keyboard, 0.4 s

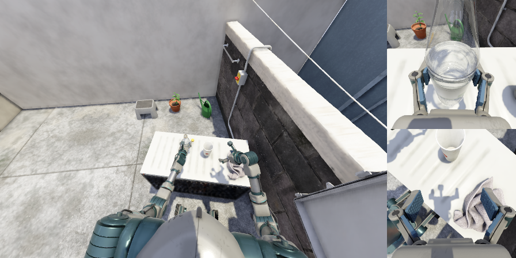R 216 805 393, -34 82 47, 81 0 59, 96. L -61 940 588, 18 30 94, 98 0 -19, 62. Base. Head 8 52. Camera 1655, 0 79 61, 100 0 0

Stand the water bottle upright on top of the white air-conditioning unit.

R> f1 L> f1 z15
